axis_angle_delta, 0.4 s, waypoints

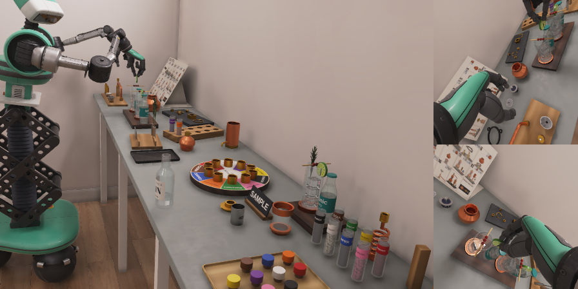R 549 56 238, -1 -1 -100, 100 5 -1, 2, tips 15 38 125, 24 55 126, 7 54 126, -10 41 59, -21 41 54. L 520 360 243, 0 -1 -100, -82 57 -1, 52, tips 15 -13 124, 24 -80 125, 6 -80 125, -10 -40 66, -21 -39 59. Base. Camera 178 -2134 568, 35 89 -30, 94 -34 7

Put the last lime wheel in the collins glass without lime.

right position: 0.2 0.8 -1.4; rotation: 0.13 -0.20 -0.97 2.1; gripper: 0.0; thumb: 0.1 0.9 -0.3; index: -0.1 -0.5 -0.2; middle: -0.1 -0.5 -0.2; ring: 0.0 0.0 0.0; little: 0.0 0.0 0.0
left position: 0.0 -0.1 0.1; gripper: 5.2; thumb: 0.0 0.0 0.0; index: 0.0 0.0 0.0; middle: 0.0 0.0 0.0; ring: 0.0 0.0 0.0; little: 0.0 -0.1 -0.1
